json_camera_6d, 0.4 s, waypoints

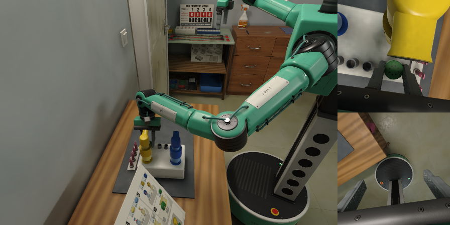R 286 -476 1066, 2 79 62, 48 -55 68, 110. L -92 138 884, 0 95 32, -100 -3 7, 33. Base. Camera 764, -2 -79 -62
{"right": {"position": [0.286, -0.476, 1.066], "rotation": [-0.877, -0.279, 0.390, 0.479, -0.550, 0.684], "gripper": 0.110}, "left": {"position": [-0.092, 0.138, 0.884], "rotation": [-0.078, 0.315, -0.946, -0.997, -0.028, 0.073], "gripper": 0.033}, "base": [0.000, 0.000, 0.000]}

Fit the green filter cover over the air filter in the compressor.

{"right": {"position": [0.287, -0.477, 1.066], "rotation": [-0.877, -0.280, 0.390, 0.479, -0.550, 0.684], "gripper": 0.110}, "left": {"position": [-0.091, 0.150, 0.893], "rotation": [-0.079, 0.314, -0.946, -0.997, -0.027, 0.075], "gripper": 0.026}, "base": [0.000, 0.000, 0.000]}
